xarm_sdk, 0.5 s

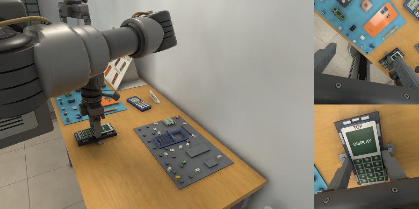R 309 22 885, -1 1 -100, -17 -99 -1, 58. L 381 264 1173, 0 0 -100, 39 -92 0, 110. Base. Camera 48 -606 1384, 58 64 -51, 76 -65 5
right.set_servo_cartesian([308.7, 21.5, 884.6, -179.6, 0.8, -9.5])
right.set_gripper_position(446)
left.set_servo_cartesian([381.0, 264.1, 1172.5, -179.9, 0.1, 22.7])
left.set_gripper_position(850)
base.move(0.0, 0.0, 0.0)

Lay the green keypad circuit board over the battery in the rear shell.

right.set_servo_cartesian([307.0, 16.0, 893.6, -179.7, 0.8, -9.6])
right.set_gripper_position(379)
base.move(0.1, 0.0, 0.0)
